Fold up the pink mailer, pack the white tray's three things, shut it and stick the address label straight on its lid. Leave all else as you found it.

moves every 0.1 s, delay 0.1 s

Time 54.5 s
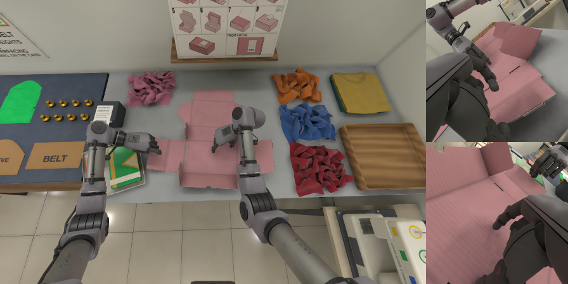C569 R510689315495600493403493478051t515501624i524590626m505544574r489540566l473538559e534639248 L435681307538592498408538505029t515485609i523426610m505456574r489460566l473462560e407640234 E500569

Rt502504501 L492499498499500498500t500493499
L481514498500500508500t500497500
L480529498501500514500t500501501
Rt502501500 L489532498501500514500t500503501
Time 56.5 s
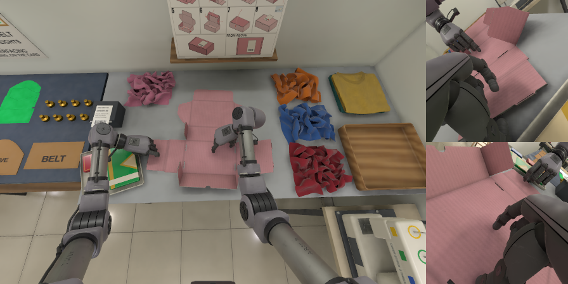C569 R511689315495600493403493478049t515503624i524590626m505544574r489540566l473538559e534639248 L430692307526597499404526505026t517483608i523426610m505456574r489460566l473462560e411641235 E500569

L520501495499500493500
Rt502504501 L522497495499500487500t499500501
L518486496499500483500t499498501
Rt501510501 L514473497499499480500
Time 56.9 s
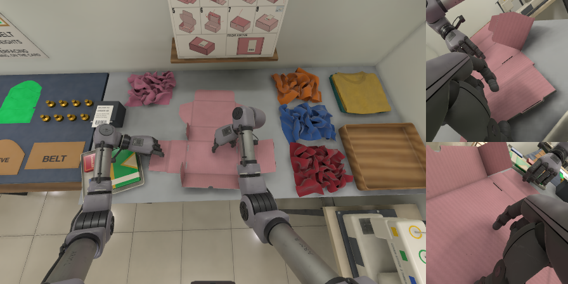C569 R511689315495600493403494478057t516494624i524590626m505544574r489540566l473538559e534639248 L436689307538592498408539505029t517486609i523426610m505456574r489460566l473462560e411641235 E500569

Rt501514502 L514464498499500480500t498495500
Rt501517502 L517465498499500481500t498494500
Rt501519501 L520467498499500484500t498494499
Rt501519501 L520469497499500488500t499495499
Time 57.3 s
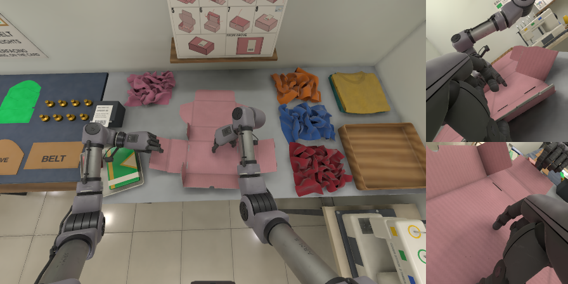C569 R511689315496600493403494478056t515496624i524590626m505544574r489540566l473538559e533639248 L443674307561580497421561504026t515482609i523426610m505456574r489460566l473462560e406639234 E500569

Rt501519501 L522471497500500492500
L525476496500500495500
Rt501519501 L529479496500500499500
L530483496500500503500
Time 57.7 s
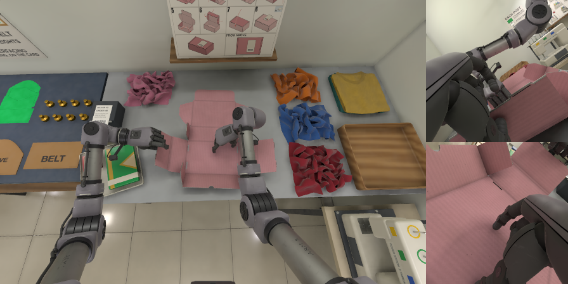C569 R512689315496600493403494478054t515498624i524590626m505544574r489540566l473538559e533639248 L454663306566575497425566504024t514480608i523426610m505456574r489460566l473462560e408641231 E500569

Rt501520501 L527488499500500506500
R496513493t501521501 L520492502500500507500t501499500
L505497509500500505500t501500500
Rt501522501 L489503516
